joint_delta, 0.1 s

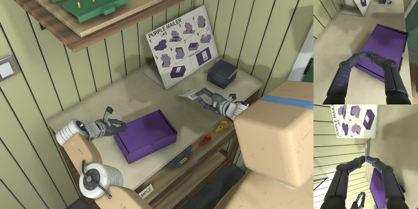R joints 56 45 -90 123 48 -69 -137, 529 -223 163, 94 4 -34, -34 0 -94, 0, tips 0 -6 145, 0 5 146. L joints 80 15 -56 26 -68 14 117, 610 119 136, 30 -73 -61, -92 -38 0, 0, tips 0 9 146, 0 -4 146. Torso joints 506. Base. Camera -74 419 1053, 55 -39 -74, -57 -82 0

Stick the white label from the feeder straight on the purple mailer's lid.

R545448424484637471421500t500512494i500485491 L500499500499501500500501t500498498i500503498 B500500500
